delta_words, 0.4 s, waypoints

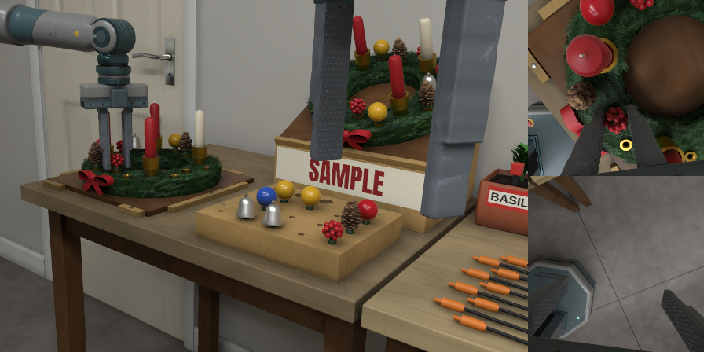R 80 89 362, 0 100 0, 38 0 -92, 128. L -301 291 1125, 0 100 -1, 88 0 48, 31. Base. Camera 358, 1 26 96, 100 -4 0

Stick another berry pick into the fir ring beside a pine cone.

R right 0 L down 2 open 12 B500500500
